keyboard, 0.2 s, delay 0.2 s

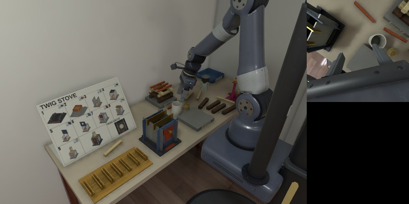R 135 583 970, -28 96 -2, -7 0 100, 72. Base. Camera 748, 0 54 84, 100 1 0

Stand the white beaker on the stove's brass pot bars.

> d6 f22 w23 e4 j4
